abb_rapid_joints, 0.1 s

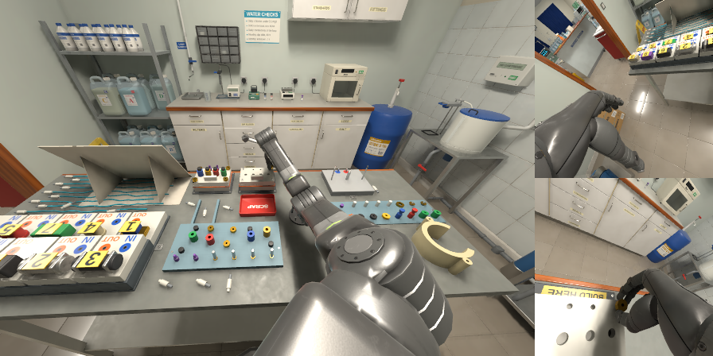R joints 44 39 1 63 1 -87 48, 523 -620 75, 0 1 -100, 33 -95 -1, 15, tips 13 31 124, 23 61 124, 6 61 124, -10 40 60, -21 39 55. L joints 74 102 -22 100 103 -102 5, 259 523 423, 0 0 -100, -100 0 0, 96, tips 15 12 123, 21 -106 124, 4 -106 125, -13 -107 122, -28 -104 102. Torso joints 321. Base. Head -48 38. Camera 58 -64 575, 52 -59 -62, -74 -67 2
T_ROB_R: MoveAbsJ [44.2,39.1,0.7,63.3,1.2,-87.2,48.3], vmax, fine, tool0;
T_ROB_R: g_MoveTo 14.9;
T_ROB_R: Set_thumb [12.8,31.4,123.8];
T_ROB_R: Set_index [23.2,61.3,124.4];
T_ROB_R: Set_middle [5.9,61.2,123.7];
T_ROB_R: Set_ring [-9.8,40.2,60.1];
T_ROB_R: Set_little [-21.1,39.4,54.6];
T_ROB_L: MoveAbsJ [74.4,102.4,-22.5,100.1,102.6,-102.3,5.4], vmax, fine, tool0;
T_ROB_L: g_MoveTo 96.0;
T_ROB_L: Set_thumb [15.1,12.0,123.1];
T_ROB_L: Set_index [21.1,-105.7,124.2];
T_ROB_L: Set_middle [4.0,-106.2,125.3];
T_ROB_L: Set_ring [-12.5,-106.9,121.5];
T_ROB_L: Set_little [-28.1,-104.4,102.2];
Set_torso [320.8];
Set_base [0.0,0.0,0.0];
Set_head [-48.2,37.6];

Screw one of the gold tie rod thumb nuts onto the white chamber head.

T_ROB_R: MoveAbsJ [54.5,34.1,-2.4,49.8,-13.0,-94.8,69.2], vmax, fine, tool0;
T_ROB_R: g_MoveTo 0.4;
T_ROB_R: Set_thumb [16.0,43.7,120.3];
T_ROB_R: Set_index [22.4,56.1,123.0];
T_ROB_R: Set_middle [5.5,57.7,122.1];
T_ROB_R: Set_ring [-9.9,40.3,58.9];
T_ROB_R: Set_little [-21.1,40.5,52.9];
Set_base [0.1,0.0,0.0];
